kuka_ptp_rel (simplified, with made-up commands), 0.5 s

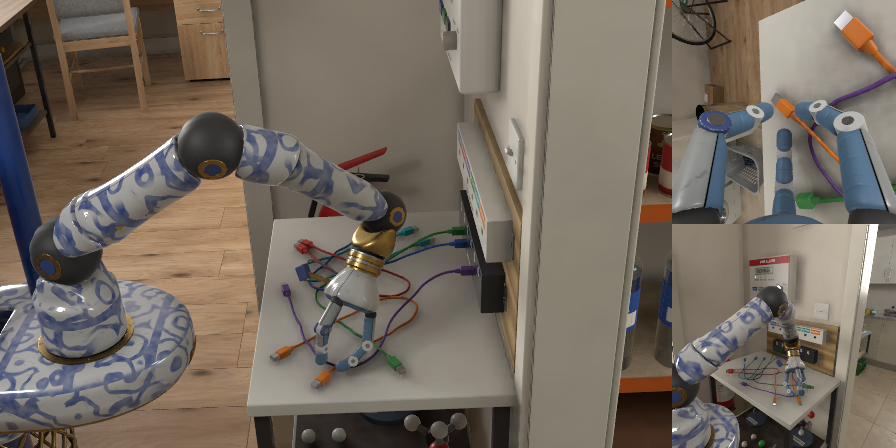R joints 17 49 34 90 132 -88 162, 475 -74 895, -39 -51 -77, 46 62 -64, 27, tips 0 -21 146, 19 11 147, -18 11 146. Torso joints 514. Base. Camera 553 -1216 1763, -4 88 -48, 100 1 -6

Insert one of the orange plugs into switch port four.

PTP_REL {A1 0.90, A2 0.54, A3 -0.94, A4 2.36, A5 -1.32, A6 2.75, A7 0.50}
GRIP(26.8)
